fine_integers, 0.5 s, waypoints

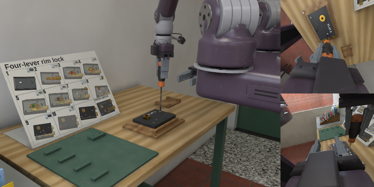R 309 -118 179, 17 98 -11, 99 -17 3, 50. L 408 -100 189, 0 1 -100, 83 -55 -1, 32. Base. Camera -158 789 424, 58 -76 -29, -79 -61 1
30911,-11753,17907,-14105,-12221,-12948,5003,40808,-10034,18911,-27552,-14832,-25,3160,0,0,0

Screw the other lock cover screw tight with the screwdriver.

30888,-11754,17911,-14101,-12223,-12952,5003,40826,-10075,18200,-21007,-23191,-141,2176,-15,10,0
